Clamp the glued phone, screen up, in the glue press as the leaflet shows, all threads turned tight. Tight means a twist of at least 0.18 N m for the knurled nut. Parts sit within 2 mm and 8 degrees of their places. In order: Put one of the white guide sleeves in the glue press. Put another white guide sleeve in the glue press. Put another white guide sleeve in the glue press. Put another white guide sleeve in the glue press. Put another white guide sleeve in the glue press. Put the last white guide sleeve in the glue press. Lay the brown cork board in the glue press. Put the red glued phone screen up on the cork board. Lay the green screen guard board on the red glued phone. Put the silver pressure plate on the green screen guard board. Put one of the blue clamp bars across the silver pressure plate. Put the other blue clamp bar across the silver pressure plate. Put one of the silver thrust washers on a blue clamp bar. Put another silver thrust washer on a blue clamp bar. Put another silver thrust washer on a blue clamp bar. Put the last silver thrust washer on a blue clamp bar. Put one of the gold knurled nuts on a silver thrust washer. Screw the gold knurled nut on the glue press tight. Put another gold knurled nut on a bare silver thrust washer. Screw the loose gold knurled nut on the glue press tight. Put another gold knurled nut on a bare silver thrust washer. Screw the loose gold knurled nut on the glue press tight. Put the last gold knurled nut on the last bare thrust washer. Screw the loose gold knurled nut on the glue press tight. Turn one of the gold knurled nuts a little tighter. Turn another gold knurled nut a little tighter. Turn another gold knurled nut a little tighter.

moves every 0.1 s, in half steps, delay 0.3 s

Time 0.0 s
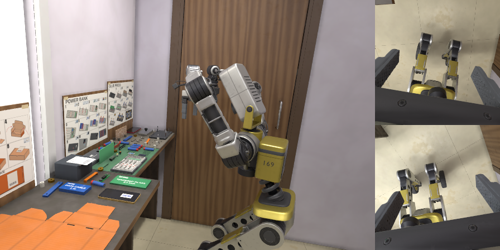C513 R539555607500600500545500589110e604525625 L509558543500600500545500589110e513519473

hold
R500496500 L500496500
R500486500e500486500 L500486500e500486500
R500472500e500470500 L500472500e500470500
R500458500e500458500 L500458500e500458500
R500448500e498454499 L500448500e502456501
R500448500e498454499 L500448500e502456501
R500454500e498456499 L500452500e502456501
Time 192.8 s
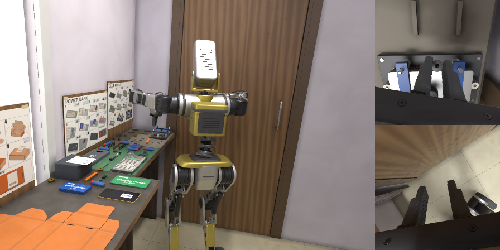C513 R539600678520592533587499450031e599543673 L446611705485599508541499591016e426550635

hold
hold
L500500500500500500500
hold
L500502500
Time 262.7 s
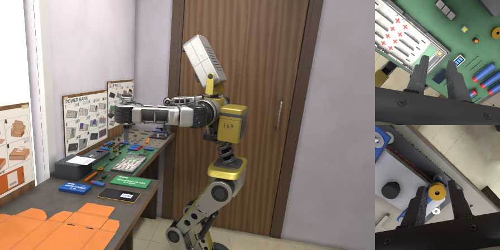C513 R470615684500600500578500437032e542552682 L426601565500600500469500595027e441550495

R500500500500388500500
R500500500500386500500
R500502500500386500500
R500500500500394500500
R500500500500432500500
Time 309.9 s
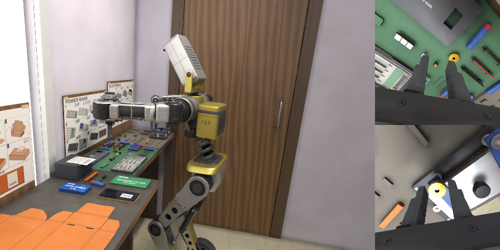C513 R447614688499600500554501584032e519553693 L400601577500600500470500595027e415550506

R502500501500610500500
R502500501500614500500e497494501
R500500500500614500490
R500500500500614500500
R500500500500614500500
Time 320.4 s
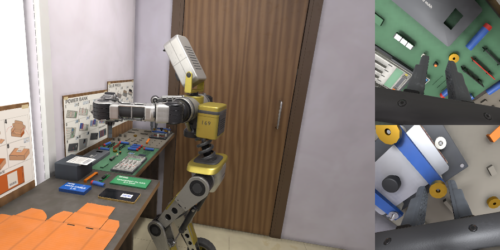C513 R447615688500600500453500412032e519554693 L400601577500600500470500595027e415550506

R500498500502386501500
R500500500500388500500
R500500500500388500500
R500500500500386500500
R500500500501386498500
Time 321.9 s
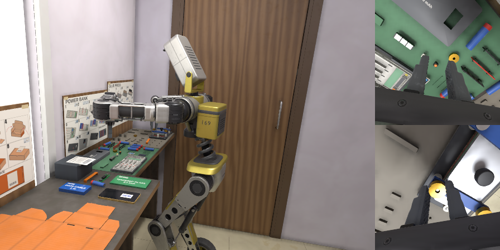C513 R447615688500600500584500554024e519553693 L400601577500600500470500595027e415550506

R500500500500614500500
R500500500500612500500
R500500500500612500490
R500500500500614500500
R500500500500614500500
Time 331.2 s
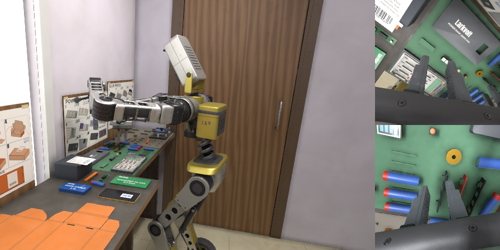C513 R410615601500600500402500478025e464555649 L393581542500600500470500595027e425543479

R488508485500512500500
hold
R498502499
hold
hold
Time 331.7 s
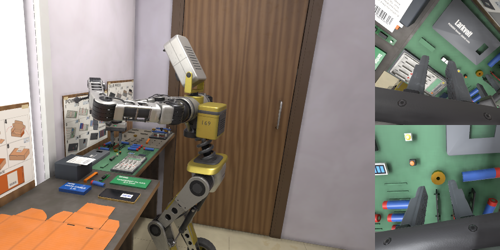C513 R404617592501600500400501500033e460556637 L393581542500600500470500595027e425543479

R501508498
R499518497
R501532496
R501538496501500503500
R499534497
R500526500500500500500
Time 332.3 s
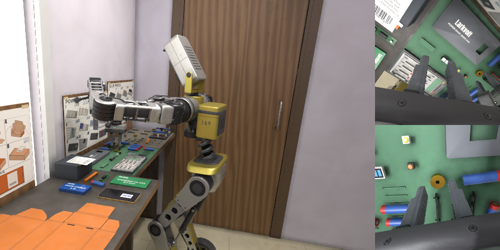C513 R404619592501600500400501501033e460558637 L393581542500600500470500595027e425543479

R500518500
R500514500
R500508500
hold
hold
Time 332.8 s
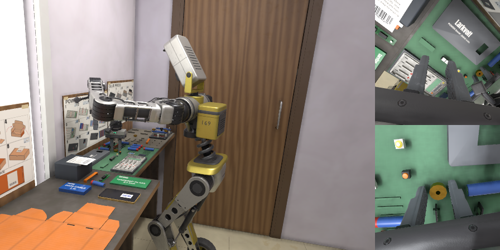C513 R404627591500600500400500500033e460562636 L393581542500600500470500595027e425543479

R500500500500500500484
hold
hold
hold
R500494500
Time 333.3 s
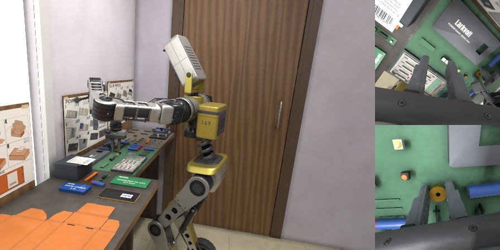C513 R404628591500600500400500500024e460562635 L393581542500600500470500595027e425543479

R500482500500500500490
R503462507
R511440517
R522440532500494500500
R533462548500482500500
R542484567500474500500
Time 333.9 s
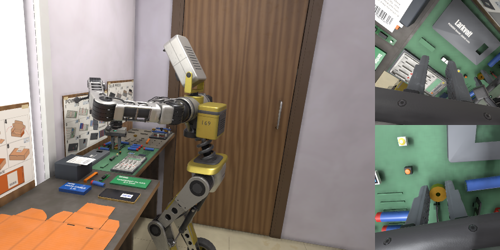C513 R405622592500600500400500501024e460560637 L393581542500600500470500595027e425543479

R549492581498472499500
R556494588499472497500
R558496589501472498500
R558498589501472498500
R558498589500472500500
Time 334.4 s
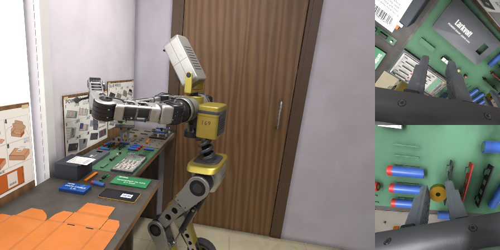C513 R415614609499600500402499482024e467555655 L393581542500600500470500595027e425543479

R558496589500472500500
R556496588501472498500
R556496588501472498500
R558496589501472498500
R558496589500472500500
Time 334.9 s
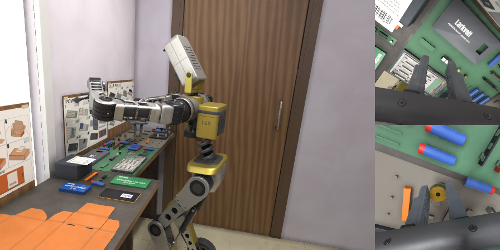C513 R430613633499600500410499457024e485554677 L393581542500600500470500595027e425543479

R556496588500470500500
R556496588501470498500
R558496589501472498500
R558496589500472500500
R558498589500472500500e583490512
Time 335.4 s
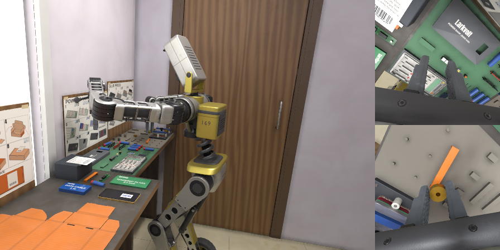C513 R446612656499600500424499435024e507553689 L393581542500600500470500595027e425543479

R555496590500472500500e578488506
R555496590500472500500
R558496589501470498500
R558496589501470498500
R554496584500472500500
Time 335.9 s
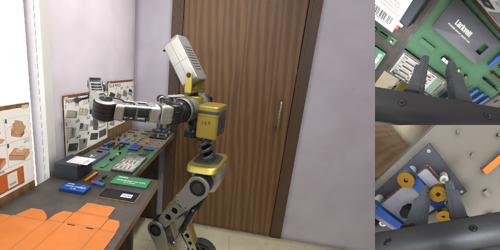C513 R461611680499600500443499418024e530551694 L393581542500600500470500595027e425543479

R550498579502474501500
R541498564502480501500
R528498545501486498500
R515498524501492498500
hold
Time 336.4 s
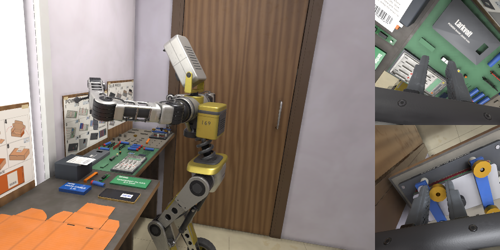C513 R475611703499600500465500406024e546551693 L393581542500600500470500595027e425543479

hold
hold
R494504501
R489506502
R488506504
R488506504
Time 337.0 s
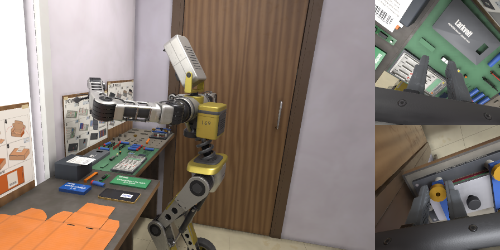C513 R478610707500600500470500405024e548551692 L393581542500600500470500595027e425543479

R493506503
R497506501
R498506499
R500506500
R500506500
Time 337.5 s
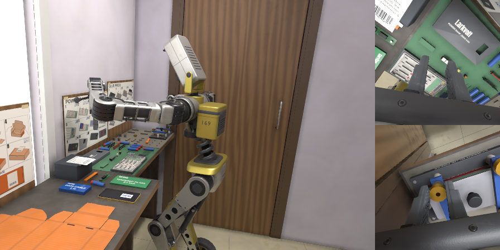C513 R475612708500600500470500405024e546551693 L393581542500600500470500595027e425543479

R500506500
hold
R500502500
hold
hold
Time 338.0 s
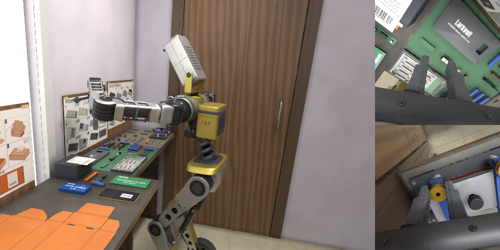C513 R475614708500600500470500405024e545551693 L393581542500600500470500595027e425543479

R500500500500454500500
R501500503500408500500
R499500504500388500500
R499502504500388500500
R498502503500388500500
R498500503500388500500
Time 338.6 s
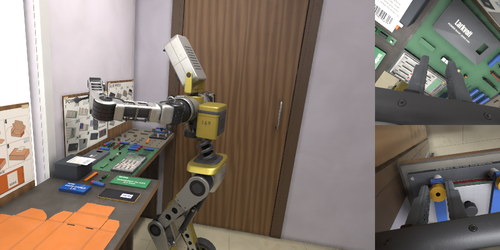C513 R475614708500600500502500400024e545551693 L393581542500600500470500595027e425543479

R496500502500388500500e496494502
R496500502500388500500
R496500502500388500500
R496502499500386500500
R496502499500386500500
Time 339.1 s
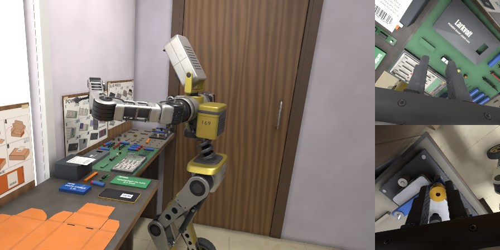C513 R475614709500600500586500450024e545551693 L393581542500600500470500595027e425543479

R496500499500402500500
R497500501500476500500
R500502500500554500500
R503502499500596500500
R504502498499606502500
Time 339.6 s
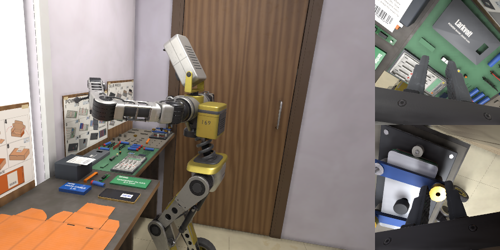C513 R474615709500600500590500544024e544552693 L393581542500600500470500595027e425543479

R504502498499608502500
R502502497500608500500e503494502
R502502497500608500500
R501502496499608502500
R501502496499608502500
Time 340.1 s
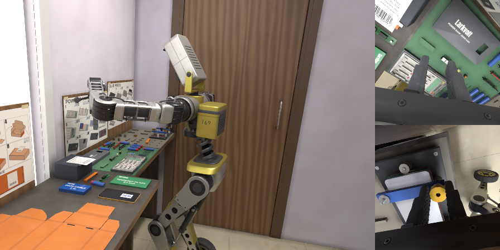C513 R475615710500600500596500472023e544552693 L393581542500600500470500595027e425543479

R499502494500606500500
R499502494500606500500
R498502496499608502500
R496502495499608502500
R496502495500600500500
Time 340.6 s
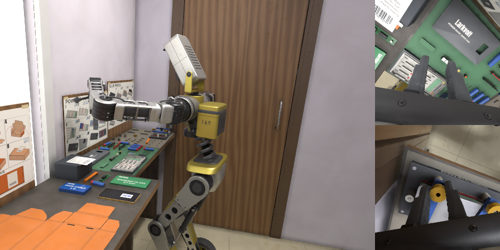C513 R476615709500600500531500405023e545551693 L393581542500600500470500595027e425543479

R497502498500564500500
R498502499499522502510
R497502501500492500509
R497502501500478500500
R497500501500472500500
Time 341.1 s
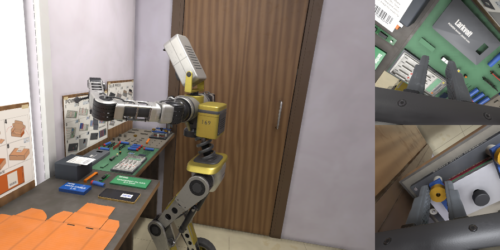C513 R475615708500600500449500414023e545552693 L393581542500600500470500595027e425543479

R499498502500472500500
R499498502500472500500
R498500503500472500500
R499500502500472500500e497492501 Le502500501
R499500502500466500500
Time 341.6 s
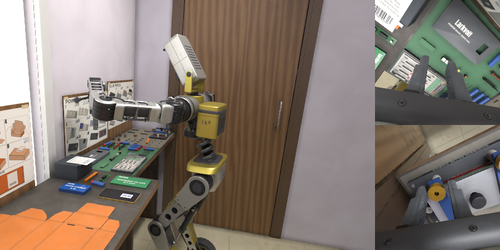C513 R475615708500600500464500407032e545552693 L393581542500600500470500595027e425543479

R499498502502438501500
R500500500500408500500
R500500500500392500500
R500500500500388500500
R500500500500386500500
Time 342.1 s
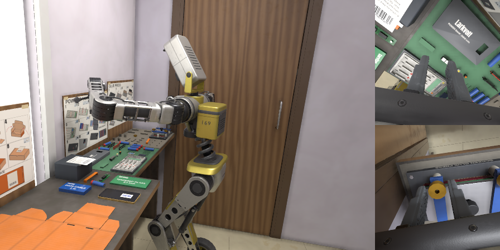C513 R474615708500600500499500400032e544551693 L393581542500600500470500595027e425543479

R500500500500386500500
R500500500500388500500
R500500500500388500500
R500500500500388500500
R500500500500388500500
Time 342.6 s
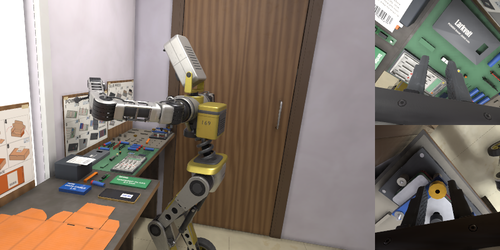C513 R474615708500600500585500447032e544552693 L393581542500600500470500595027e425543479

R500500500500386500500e499494502
R500500500500386500500
R500500500500388500500
R500502500500396500500
R500500500500432500500
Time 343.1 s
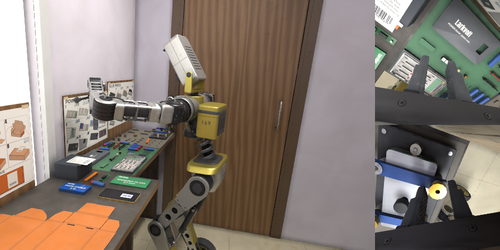C513 R474615708500600500589500545032e544552693 L393581542500600500470500595027e425543479

R500500500500482500484
R500500500500542500500
R498500499500588500500
R500500500500608500500
R500500500500612500500
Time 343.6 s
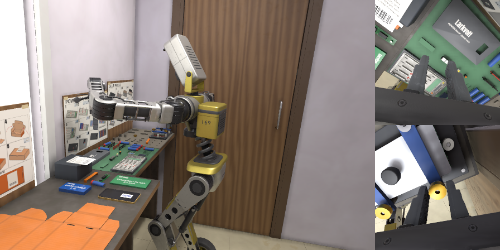C513 R474615708500600500540500592024e544551693 L393581542500600500470500595027e425543479

R500500500500614500490
R498500499500614500500
R498500499500612500500e499494502 Le502500501
R498500499500612500500
R498500499500612500500
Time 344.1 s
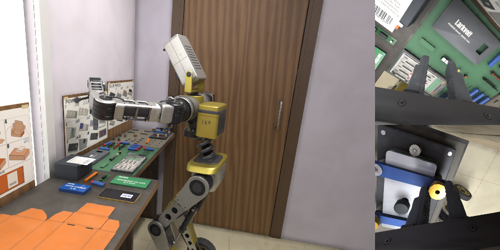C513 R474615708500600500597500524023e544552693 L393581542500600500470500595027e425543479

R498500499500612500500
R498500499500614500500
R498500499500614500500
R498500499500612500500
R498500499499612502500
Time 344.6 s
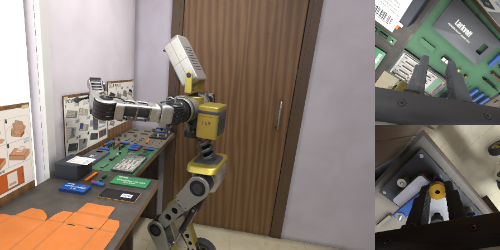C513 R474615708500600500570500429023e544551693 L393581542500600500470500595027e425543479

R498500499499614502500
R498500499500606500500
R498500499500566500500e498494503
R498500499500526500500 Le498504503
hold
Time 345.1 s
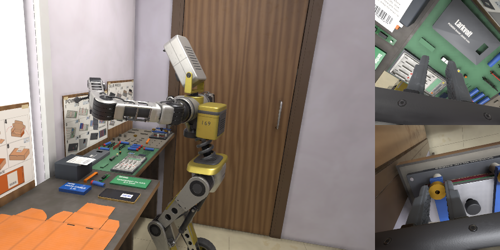C513 R474615708500600500475500403023e545552693 L393581542500600500470500595027e425543479

hold
R498500499500452500510
R498500499500406500509
R500500500500388500500
R502500501500388500500
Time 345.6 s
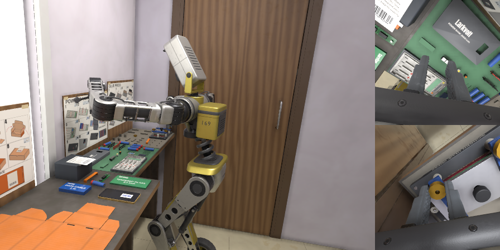C513 R474615708500600500447500415023e544551693 L393581542500600500470500595027e425543479

R502500501500388500500
R500500500500386500500
R500500500500386500500e498494503
R500500500500388500500
R499500502500388500500
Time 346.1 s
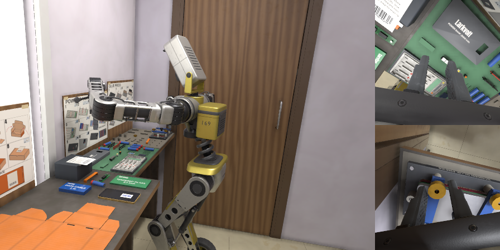C513 R474615708500600500537500407032e544552693 L393581542500600500470500595027e425543479

R500500500500388500500
R500500500500388500500
R500500500500386500500
R500500500500386500500
R500500500500388500500
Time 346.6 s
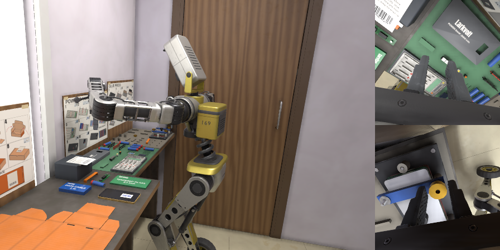C513 R474615708500600500599500485032e544551693 L393581542500600500470500595027e425543479

R500500500500388500500
R500500500500394500500
R500500500502432501500
R500500500502482501484
R500500500500542500500e499494502
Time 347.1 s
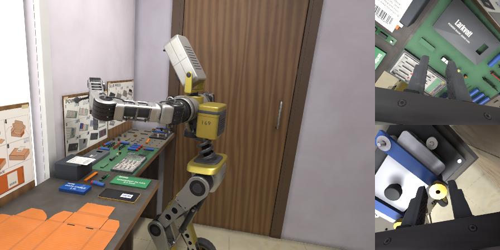C513 R474615708500600500564500577032e544552693 L393581542500600500470500595027e425543479

R500500500498588499500
R501500498500610500500
R501500498500612500500
R499500497500612500490
R499500497498614499500
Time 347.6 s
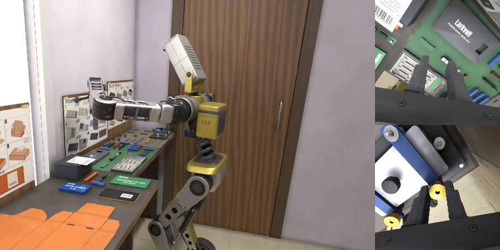C513 R474615708500600500565500576023e544551693 L393581542500600500470500595027e425543479

R499500497499614502500
R499500497499612502500
R498500499499612502500
R498500499499612502500e499494502 Le502500501
R498500499499612502500
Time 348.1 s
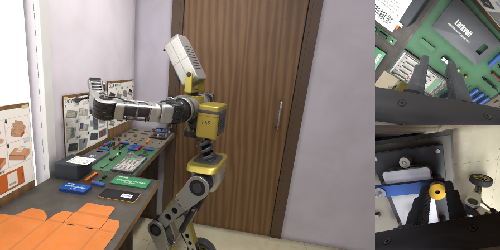C513 R474615709500600500598500482023e544552693 L393581542500600500470500595027e425543479

R498500499499614502500
R498500499500614500500
R498500499500612500500
R498500499500612500500
R498500499499606502500
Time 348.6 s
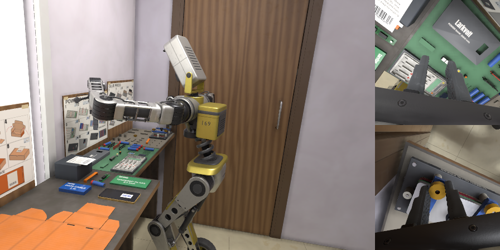C513 R474615708500600500536500407023e544551693 L393581542500600500470500595027e425543479

R498500499499568502500
R498500499500518500510
R498500499500458500509
R500500500500412500500
R502500501500392500500
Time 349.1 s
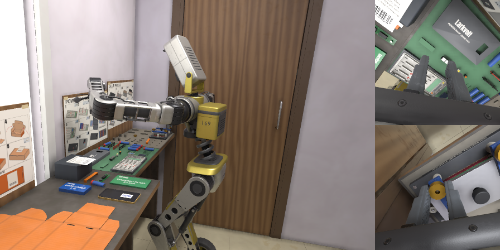C513 R474615708500600500449500414023e545552693 L393581542500600500470500595027e425543479

R502500501500388500500e501494503
R500500500500386500500 Le498504503
R499500502500386500500
R500502500500388500500
R500500500500388500500
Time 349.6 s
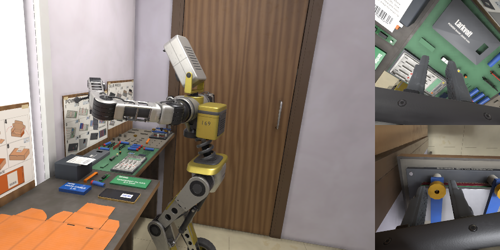C513 R474615708500600500518500402032e544552693 L393581542500600500470500595027e425542479

R500500500500388500500
R500500500500388500500
R500500500500386500500e499496502
R500500500500386500500
R500500500500388500500
